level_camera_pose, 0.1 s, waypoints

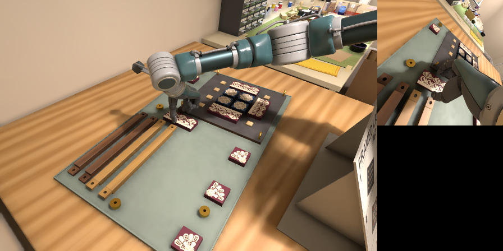R -9 481 601, -1 100 -3, 55 4 84, 53, tips 15 13 124, 24 81 125, 6 81 125, -10 40 66, -21 39 59. Base. Camera 522, 2 66 75, 100 -3 0
R498620400499600497555504584053t500500500i500500500m500500500r500500500l500500500 B500500500

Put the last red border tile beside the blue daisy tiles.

R498623400499600497555503584052t500501500m500499500
